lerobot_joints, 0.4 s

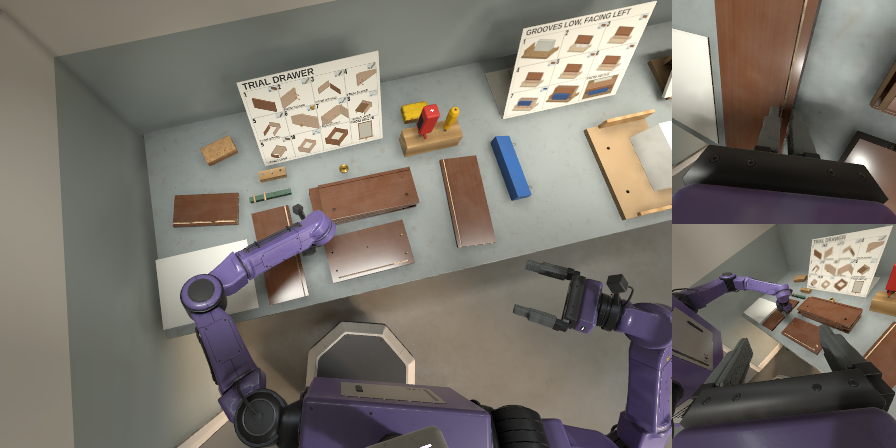R joints 147 115 63 130 112 89 -56, 358 -268 1232, 29 88 -39, 90 -38 -20, 94. L joints 73 43 82 94 31 116 34, 474 263 847, -13 38 -92, 29 -87 -40, 16. Torso joints 802. Base. Camera 274 109 2008, 24 3 -97, 7 -100 -1
{"right_j1.pos": 146.7, "right_j2.pos": 114.9, "right_j3.pos": 63.2, "right_j4.pos": 129.8, "right_j5.pos": 112.3, "right_j6.pos": 89.1, "right_j7.pos": -55.9, "right_grip.pos": 100, "left_j1.pos": 73.5, "left_j2.pos": 43.2, "left_j3.pos": 82.2, "left_j4.pos": 94.0, "left_j5.pos": 30.6, "left_j6.pos": 115.8, "left_j7.pos": 34.5, "left_grip.pos": 17, "t1.pos": 802.2, "forward.pos": 0.0, "left.pos": 0.0, "turn_left.pos": 0.0}

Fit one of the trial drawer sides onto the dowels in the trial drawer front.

{"right_j1.pos": 146.7, "right_j2.pos": 114.9, "right_j3.pos": 63.2, "right_j4.pos": 129.8, "right_j5.pos": 112.3, "right_j6.pos": 89.1, "right_j7.pos": -55.9, "right_grip.pos": 100, "left_j1.pos": 73.0, "left_j2.pos": 43.0, "left_j3.pos": 82.2, "left_j4.pos": 93.7, "left_j5.pos": 30.6, "left_j6.pos": 115.2, "left_j7.pos": 34.8, "left_grip.pos": 17, "t1.pos": 802.3, "forward.pos": 0.0, "left.pos": 0.0, "turn_left.pos": 0.0}
